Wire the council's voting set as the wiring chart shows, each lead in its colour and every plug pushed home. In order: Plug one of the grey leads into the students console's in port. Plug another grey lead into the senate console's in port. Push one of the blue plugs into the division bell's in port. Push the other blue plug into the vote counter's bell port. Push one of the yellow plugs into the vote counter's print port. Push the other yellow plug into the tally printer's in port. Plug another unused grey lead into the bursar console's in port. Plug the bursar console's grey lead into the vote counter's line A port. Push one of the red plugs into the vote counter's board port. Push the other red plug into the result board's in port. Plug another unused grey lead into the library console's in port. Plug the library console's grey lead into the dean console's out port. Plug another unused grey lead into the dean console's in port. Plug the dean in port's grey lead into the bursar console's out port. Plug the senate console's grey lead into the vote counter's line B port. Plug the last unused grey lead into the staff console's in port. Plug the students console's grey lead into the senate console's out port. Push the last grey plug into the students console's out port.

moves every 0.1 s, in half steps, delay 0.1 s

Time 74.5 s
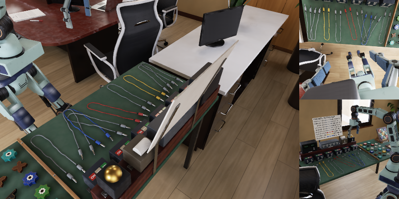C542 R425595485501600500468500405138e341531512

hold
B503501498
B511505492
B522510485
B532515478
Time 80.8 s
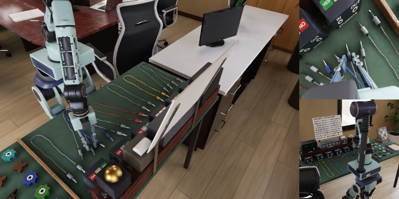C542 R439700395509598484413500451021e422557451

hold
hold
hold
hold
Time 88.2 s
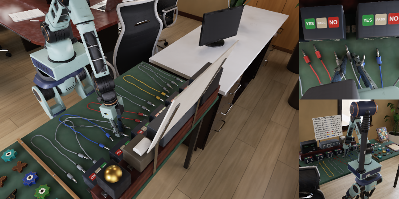C542 R469700416516598492457500410020e430557457

hold
hold
hold
hold
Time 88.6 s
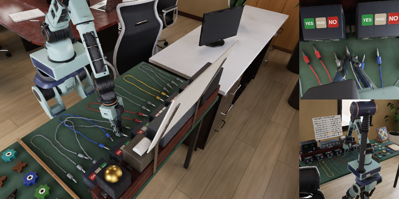C542 R469700416516598492457500410012e430557457

hold
R502476507500504500500
R504454518500508500500
R508448541500514500500
R514458563500520500500
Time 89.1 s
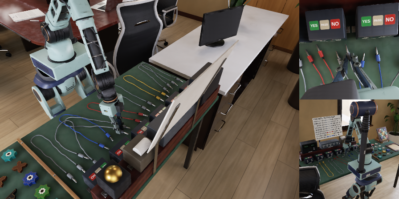C542 R470695417516598491454500411012e429553461

R521482576499524501500
R531504577500524503500
R540518550501516501500
R544522521
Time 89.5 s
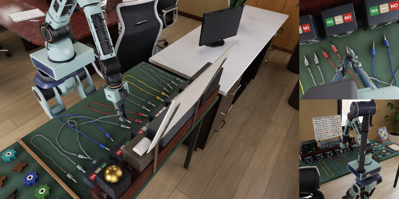C542 R476691435514598488439500421012e436549478

R535516498
R525504488
R515498490
R510500493
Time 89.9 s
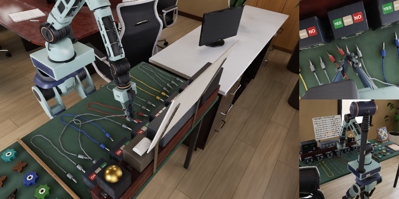C542 R483694434514598489438500422012e440552478

hold
hold
hold
R507500493500502500500
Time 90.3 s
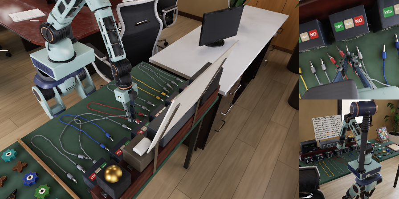C542 R483694434514598489438500422012e441553478

R514500489499502501500
R517500486
R518500484499500499500
R524500481e514512500
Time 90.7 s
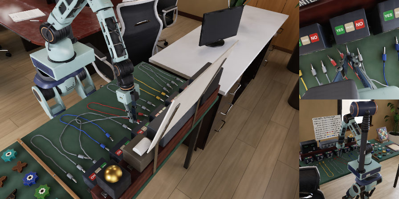C542 R486694432514598488437499422012e442554478

R529500478
R534500474
R535500473
R535498473
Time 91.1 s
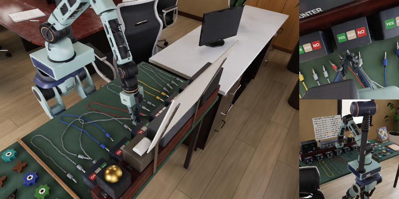C542 R490694428512599489437500422012e446557477

hold
R510498493
R504498499
R503498500
